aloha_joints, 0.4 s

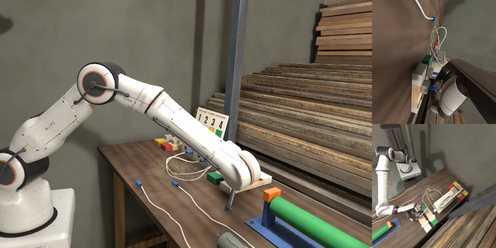R joints 26 40 85 48 97 136, 765 -56 65, 83 38 -41, -38 92 9, 8, tips 23 46 154, 25 88 157, 9 62 96, -14 60 82, -32 58 75. Torso joints 398. Base. Camera 266 -808 443, 33 91 -24, 94 -33 5
[0.462, 0.696, 1.481, 0.829, 1.696, 2.378, 0.06, 0.023, 0.046, 0.154, 0.025, 0.088, 0.157, 0.009, 0.062, 0.096, -0.014, 0.060, 0.082, -0.032, 0.058, 0.075, 0.398, 0.000, 0.000, 0.000]

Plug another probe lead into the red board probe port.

[0.473, 0.674, 1.501, 0.818, 1.708, 2.372, 0.07, 0.025, 0.044, 0.154, 0.025, 0.090, 0.157, 0.009, 0.062, 0.105, -0.014, 0.057, 0.093, -0.031, 0.056, 0.083, 0.398, 0.000, 0.000, 0.000]
